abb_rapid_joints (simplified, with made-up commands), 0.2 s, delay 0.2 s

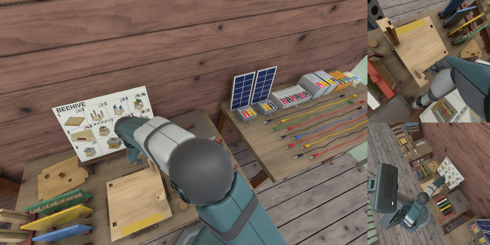R joints -85 43 84 48 -82, 144 555 209, 59 -9 -80, -77 23 -59, 90, tips 15 -6 125, 21 99 125, 4 99 126. Torso joints 689. Base. Head 40 53. Camera -3 221 873, 47 39 -80, 64 -77 0
MoveAbsJ [-84.6,43.4,84.5,48.0,-81.6], v10, fine, tool0;
g_MoveTo 89.9;
Set_thumb [15.2,-5.9,124.6];
Set_index [21.2,99.2,125.5];
Set_middle [3.6,98.9,125.6];
Set_torso [689.2];
Set_base [0.0,0.0,0.0];
Set_head [39.8,52.6];

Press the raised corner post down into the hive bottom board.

MoveAbsJ [-83.6,37.5,95.6,29.2,-57.4], v400, fine, tool0;
g_MoveTo 89.8;
Set_thumb [15.3,-5.8,124.6];
Set_index [21.3,99.4,125.6];
Set_middle [3.6,98.8,125.7];
Set_head [39.7,52.7];
